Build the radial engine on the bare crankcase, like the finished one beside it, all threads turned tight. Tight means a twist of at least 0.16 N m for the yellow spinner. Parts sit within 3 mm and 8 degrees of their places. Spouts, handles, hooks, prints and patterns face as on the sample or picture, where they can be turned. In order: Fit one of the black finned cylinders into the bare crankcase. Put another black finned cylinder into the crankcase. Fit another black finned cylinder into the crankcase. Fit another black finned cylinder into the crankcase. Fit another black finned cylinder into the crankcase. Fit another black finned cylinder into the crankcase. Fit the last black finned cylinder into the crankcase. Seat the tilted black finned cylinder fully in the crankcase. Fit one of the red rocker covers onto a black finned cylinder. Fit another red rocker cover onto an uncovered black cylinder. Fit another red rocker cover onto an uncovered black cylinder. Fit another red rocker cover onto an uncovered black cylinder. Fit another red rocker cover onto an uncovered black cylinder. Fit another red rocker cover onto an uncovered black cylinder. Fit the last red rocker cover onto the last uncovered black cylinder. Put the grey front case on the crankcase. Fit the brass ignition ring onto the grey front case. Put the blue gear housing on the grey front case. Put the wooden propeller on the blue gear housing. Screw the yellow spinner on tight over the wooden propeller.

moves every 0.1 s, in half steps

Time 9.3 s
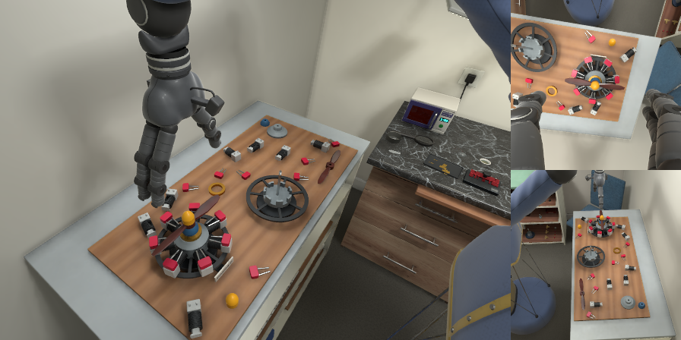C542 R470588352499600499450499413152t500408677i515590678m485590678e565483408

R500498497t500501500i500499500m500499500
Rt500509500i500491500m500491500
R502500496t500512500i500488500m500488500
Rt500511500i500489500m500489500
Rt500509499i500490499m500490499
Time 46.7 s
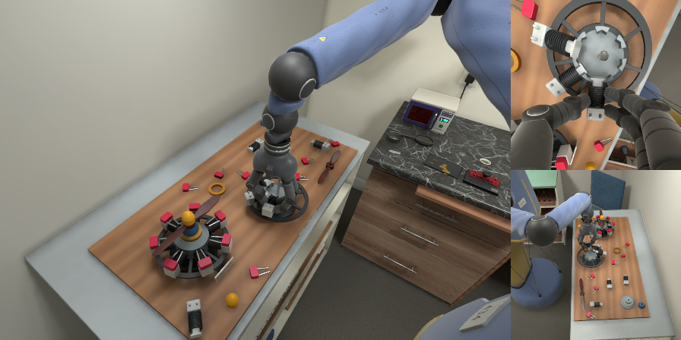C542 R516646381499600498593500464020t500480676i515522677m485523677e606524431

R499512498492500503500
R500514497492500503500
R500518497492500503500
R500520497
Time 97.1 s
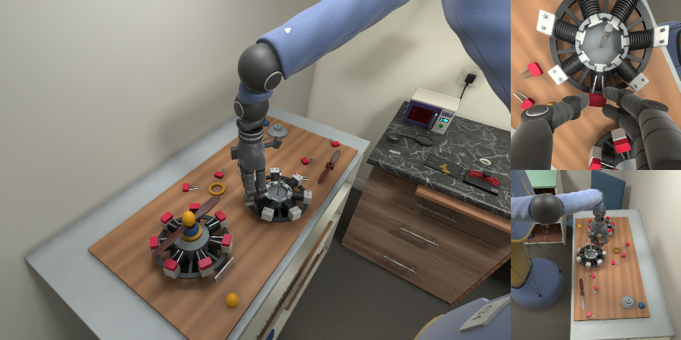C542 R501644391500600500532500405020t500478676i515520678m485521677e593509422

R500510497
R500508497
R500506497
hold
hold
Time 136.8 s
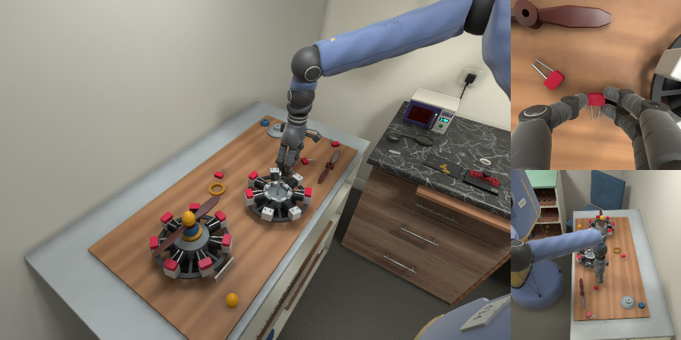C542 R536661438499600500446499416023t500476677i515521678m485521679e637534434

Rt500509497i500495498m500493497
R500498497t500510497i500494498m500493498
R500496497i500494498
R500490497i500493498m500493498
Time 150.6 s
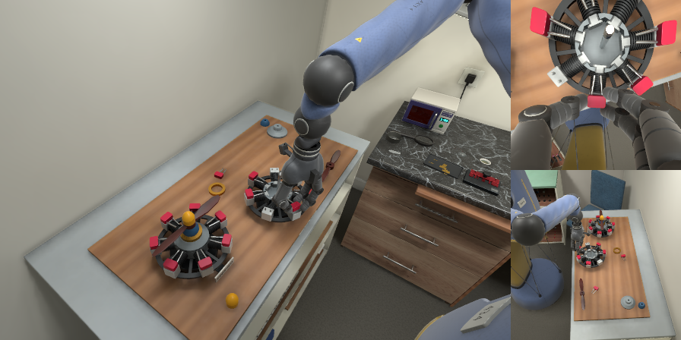C542 R532645378499600500586500551019t500477676i515519677m485518676e617517429

Rm500496500
hold
hold
R500510497
R500512497
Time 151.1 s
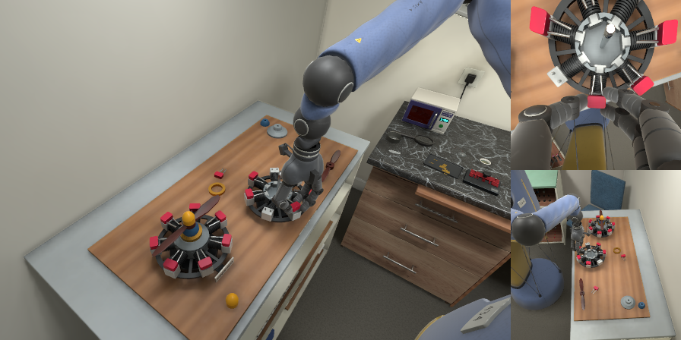C542 R532646378499600500586500551019t500477676i515520677m485518677e616517429

R500512497
R500512497
Rm500495499
hold
hold
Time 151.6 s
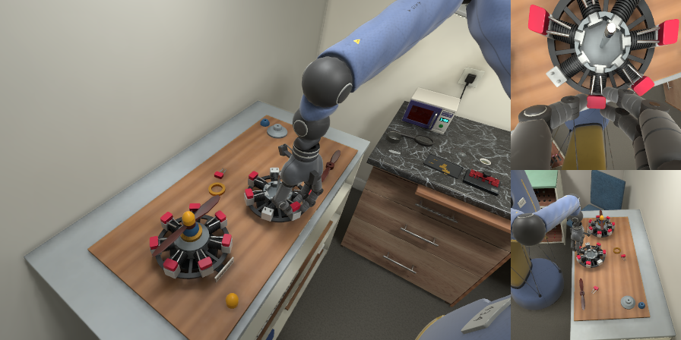C542 R532646378500600500586500551019t500477676i515519677m485518676e616517429

R502514496
R502516496
R500516497
hold
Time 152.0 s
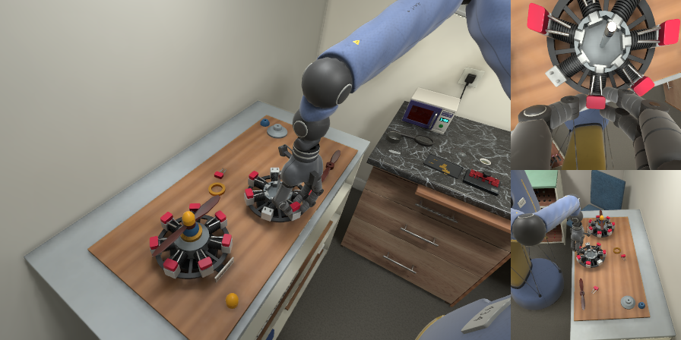C542 R532646378500600500586500551019t500476676i515519677m485517674e616518429

hold
R500510497
R499504498
R498500497
R500496497
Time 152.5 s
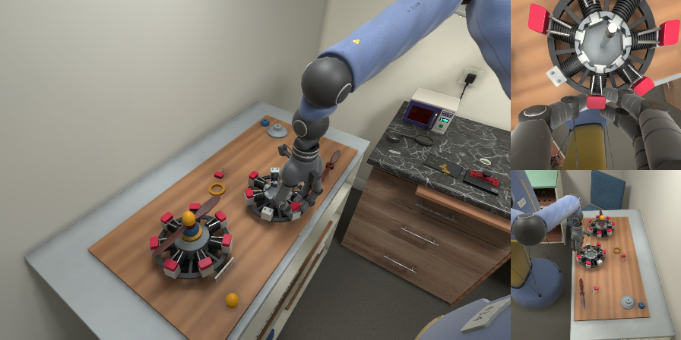C542 R532646378500600500586500551019t500477676i515519677m485518676e616517429

R502496496500506500500e508500501
R504498495500512500500e508500501
Ri500494498m500494498
R502500496
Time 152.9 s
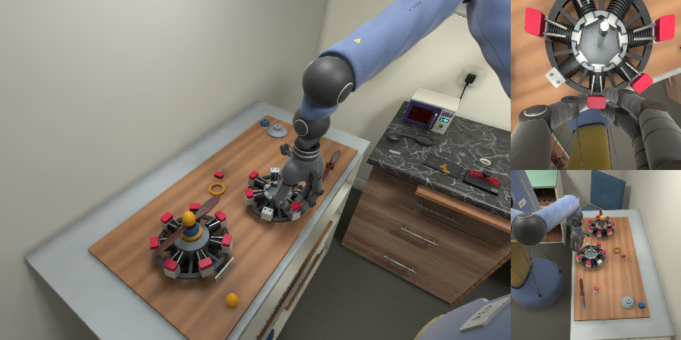C542 R532646378500600500589500547019t500477676i515520677m485518677e616517429

R500502497500502500500
R499504496
R498504497
R499504498
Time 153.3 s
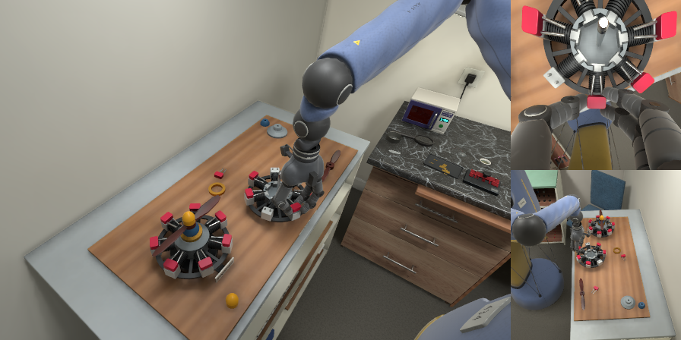C542 R532646377500600500589500546019t500477676i515520677m485518676e616517429

hold
hold
R499500498t500504499i500497499m500497499
R498496497t500499500i500500501m500500501
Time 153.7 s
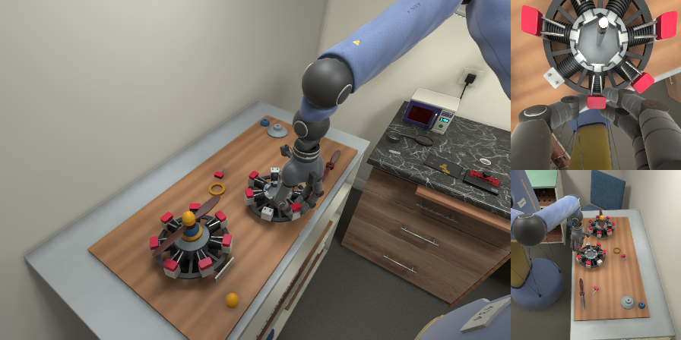C542 R532646377500600500589500546020t500477676i515520677m485518676e616517429

R498490497t500498500i500502500m500502500
R499486498t500497500i500503500m500503500
R500486497
R500490497
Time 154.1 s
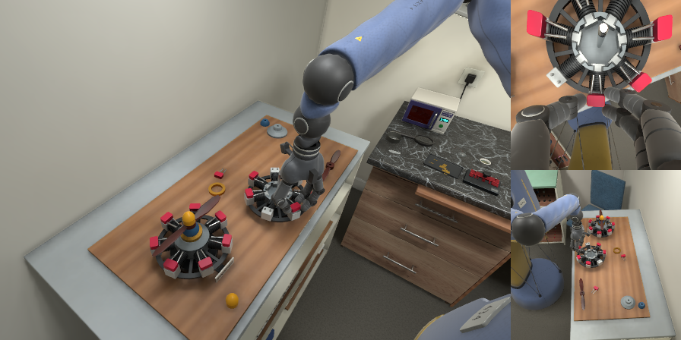C542 R532644377500600500589500546026t500474676i515523678m485521677e617516429

Rm500501500
Ri500502500m500503500
Rt500499500i500503500m500504501
hold
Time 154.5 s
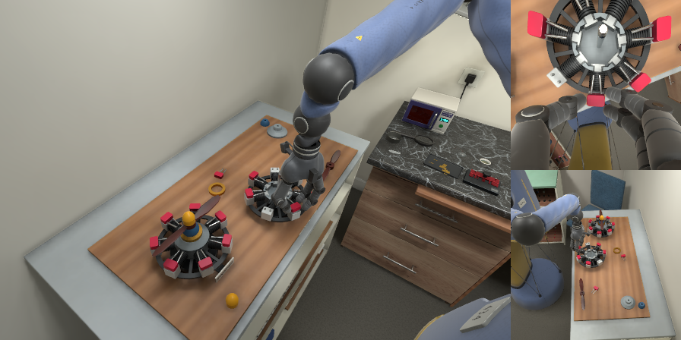C542 R532644378500600500589500546029t500473676i515525678m485524677e617516428

Rt500504500i500496500m500498501
Ri500496500
hold
Rt500498500i500496500m500496500
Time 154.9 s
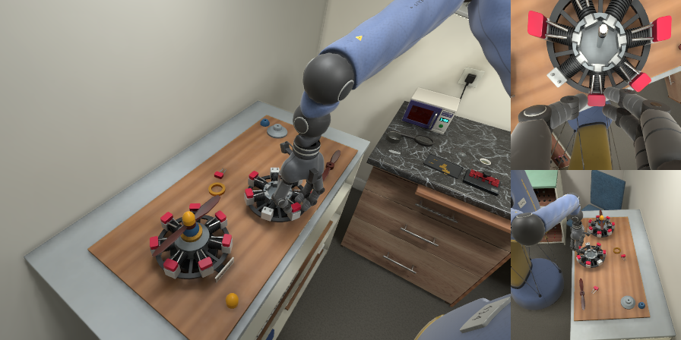C542 R532644378500600500589500546024t500476677i515522678m485522678e617516428

Rt500498500i500496500m500496500
Ri500501500m500496500
Rt500501500i500499500m500501500
Rt500505499i500497499m500498499
Rt500508497i500494498m500496498
Rt500506498i500496498
Rt500506498i500495498
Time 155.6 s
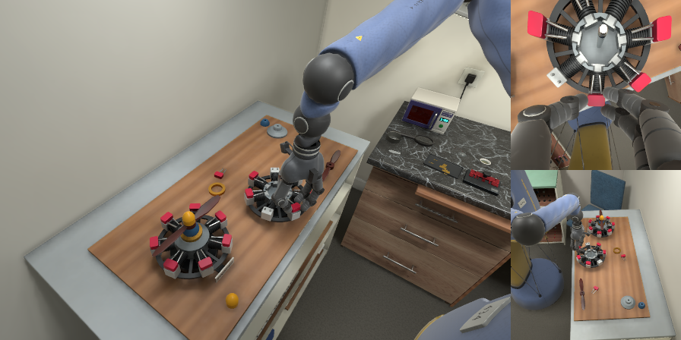C542 R532644378500600500589500546021t500476676i515520677m485519677e617516429

Rm500496499
hold
R500502497i500495499
R500506497
R499508496m500496499
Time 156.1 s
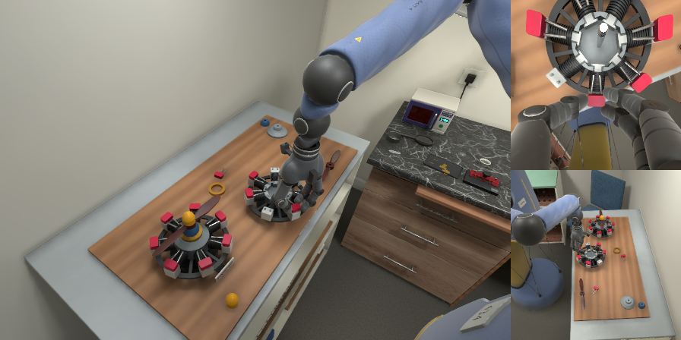C542 R532645378500600500589500546021t500476676i515520678m485519677e617517429

R499508496t500507498i500494498m500495498
Rt500508498m500494498
Ri500493498
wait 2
R499500498t500504499i500497499m500497499
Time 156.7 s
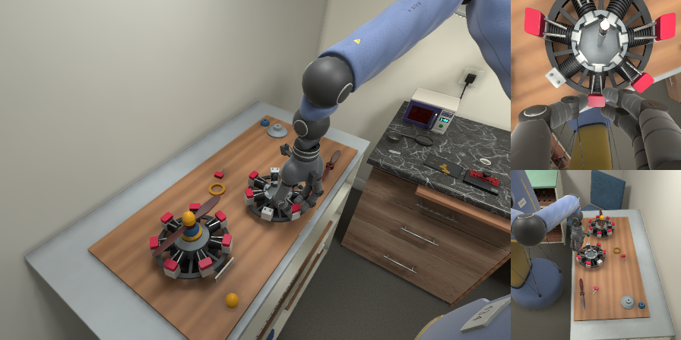C542 R532646377500600500589500546020t500477676i515519677m485519677e616517429

R499496498t500499500i500499500m500499500
R500494497t500498500i500502500m500501500
R500492497t500497500i500503500m500503500
R500488497t500497500i500504500m500504500
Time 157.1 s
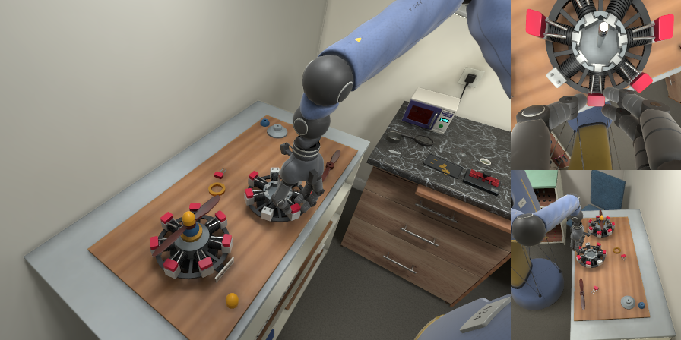C542 R532645378500600500589500546024t500474676i515521678m485521678e617517429

R496482498t500492500i500509500m500510500e512490499
R479474499500502500500t500491500i500512500m500513500e495484494
R456468502500506500500t500492500e478482492
R427474507500516500500e451488490
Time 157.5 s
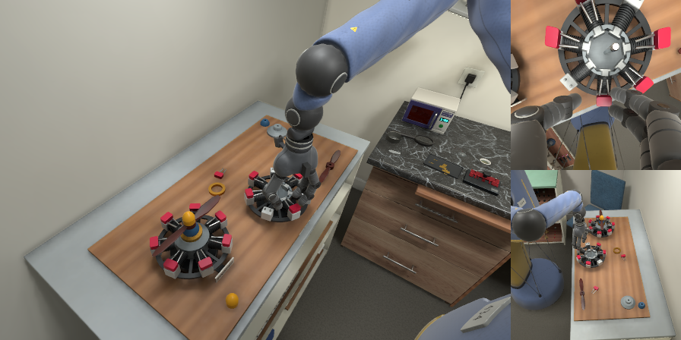C542 R527640378500600499590500544044t500466676i515532678m485532678e614513427

R406486510501524502500e431496490
R396494510501528502500
R397496514500530500500
R402496523500532500500
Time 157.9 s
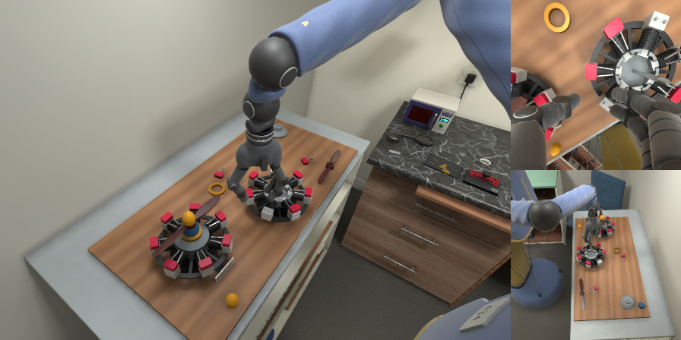C542 R503639382500600499598500522048t500464676i515534678m485535678e597513425

R406496535501532502500e439510490
R415498551502530503500
R425496566502530503500
R440496580501530502500
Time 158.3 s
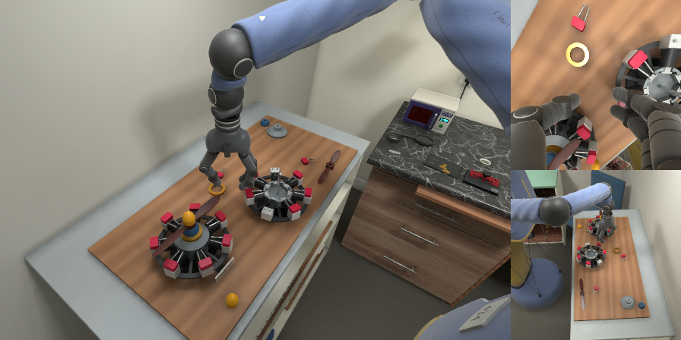C542 R485638395500600499600500499048t500464676i515534678m485535678e585515423

R452498588501530502500e481516502
R463502595501532502500
R470508595503532500500
R474526591504530502500
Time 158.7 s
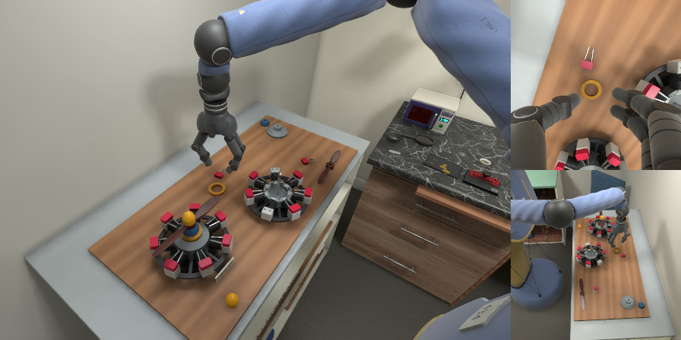C542 R477640416500600499597500475048t500464676i515534678m485535678e581519423

R477544578504528502500
R485558555503524500500
R493560531501520502500e485544509
R499546511e493532508
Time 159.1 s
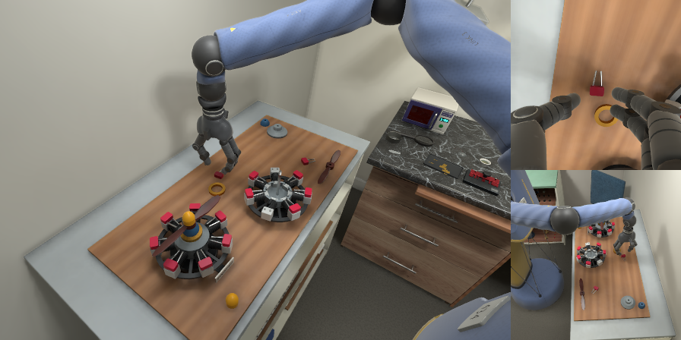C542 R475653427500600499591500459048t500464676i515534678m485535678e577528425

R500526500503504500500
R502510496
R500502497501500502500
R500498497
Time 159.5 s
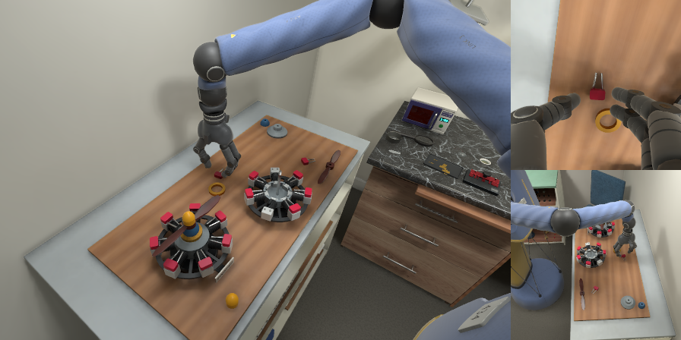C542 R475655427499600500591501459048t500464676i515534678m485535678e577531426

hold
R500498497t500503500i500497500m500497500
R500502497t500504500i500496500m500496500
R500506497t500504500
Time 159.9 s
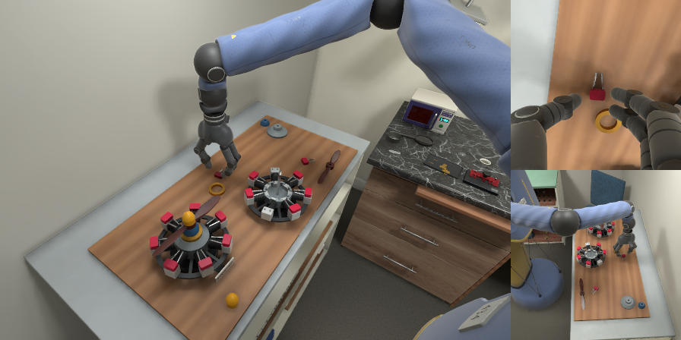C542 R475656427499600500591501459043t500467676i515532678m485532678e577531426

R500514497t500504500i500496500m500496500
R500520497t500504501i500496501m500496501
R500518497t500504501
R500512497500502500500t500504500i500496500m500496500
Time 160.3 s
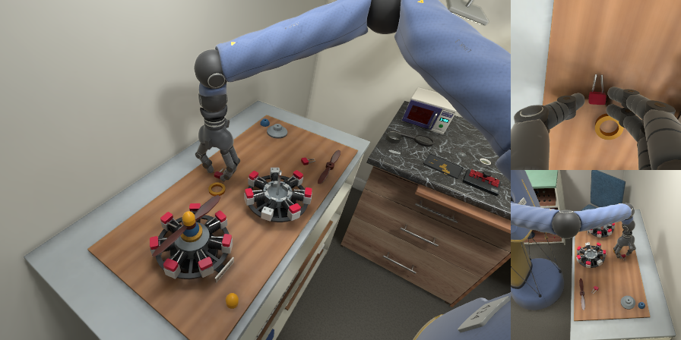C542 R475660427499600500591501459034t500471677i515528678m485528678e577533427

R500508497t500506500i500495500m500495500
R500506497t500506500i500494500m500494500
Rt500505500i500495500m500495500
Rt500506500i500495500m500495500
